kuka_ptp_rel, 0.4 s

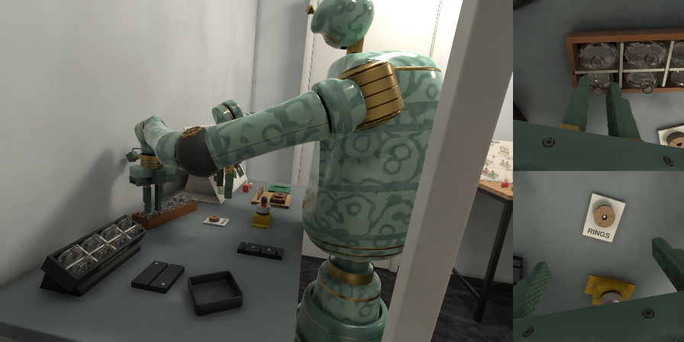R joints 80 11 -82 105 116 -122 104, 389 12 113, 1 -1 -100, 48 -87 1, 110. L joints 72 14 -68 67 99 -115 54, 567 94 56, 0 0 -100, -52 -85 0, 19. Torso joints 321. Base. Camera 158 784 343, 17 -96 -21, -98 -19 8

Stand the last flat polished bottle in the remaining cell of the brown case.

R: PTP_REL {A1 0.02, A2 -0.06, A3 -0.03, A4 -0.04, A5 0.00, A6 0.00, A7 0.03}
L: PTP_REL {A1 2.88, A2 2.85, A3 -0.20, A4 5.69, A5 6.43, A6 -5.13, A7 4.43}
